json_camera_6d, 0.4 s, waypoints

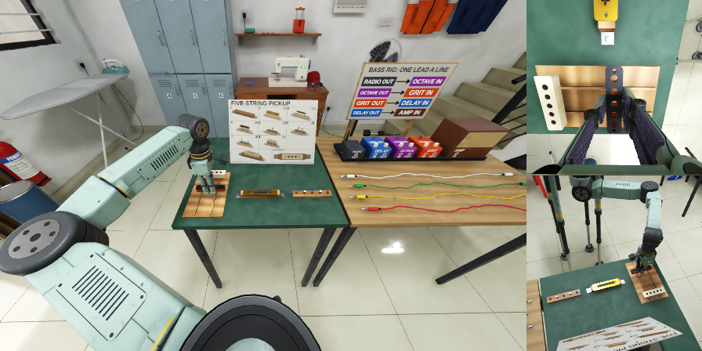R -203 42 673, 0 74 67, 2 67 -74, 23. Base. Camera 549, 0 -74 -67
{"arm": {"position": [-0.203, 0.042, 0.673], "rotation": [1.000, -0.014, 0.014, 0.020, 0.672, -0.740], "gripper": 0.023}, "base": [0.000, 0.000, 0.000]}

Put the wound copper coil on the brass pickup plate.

{"arm": {"position": [-0.055, 0.031, 0.680], "rotation": [1.000, -0.014, 0.012, 0.018, 0.670, -0.742], "gripper": 0.000}, "base": [0.000, 0.000, 0.000]}
